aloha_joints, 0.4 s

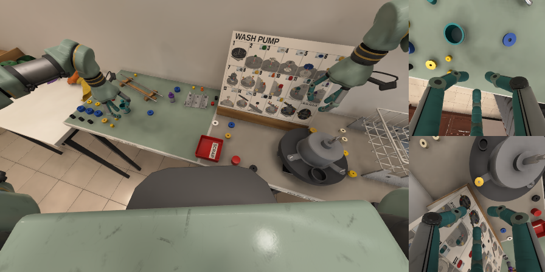R joints 105 70 -93 102 -126 124 66, 440 -431 211, 1 0 -100, -23 97 0, 45, tips 0 -30 147, 26 15 146, -26 15 146. L joints 92 53 -98 86 -117 100 -62, 534 359 94, -1 -3 -100, 44 -90 2, 36, tips 0 26 146, 22 -13 147, -22 -13 146. Torso joints 395. Base. Camera 95 -3 555, 53 -2 -85, -4 -100 0
[1.607, 0.928, -1.717, 1.503, -2.046, 1.737, -1.084, 0.25, 0.000, 0.026, 0.146, 0.022, -0.013, 0.147, -0.022, -0.013, 0.146, 1.833, 1.229, -1.619, 1.782, -2.198, 2.157, 1.149, 0.31, 0.000, -0.030, 0.147, 0.026, 0.015, 0.146, -0.026, 0.015, 0.146, 0.395, 0.000, 0.000, 0.000]

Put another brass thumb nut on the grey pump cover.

[1.562, 0.994, -1.709, 1.225, -2.045, 1.718, -1.001, 0.25, 0.000, 0.026, 0.146, 0.022, -0.013, 0.147, -0.022, -0.013, 0.147, 1.833, 1.229, -1.619, 1.781, -2.199, 2.157, 1.148, 0.31, 0.000, -0.030, 0.147, 0.026, 0.015, 0.146, -0.026, 0.015, 0.146, 0.395, 0.000, 0.000, 0.001]
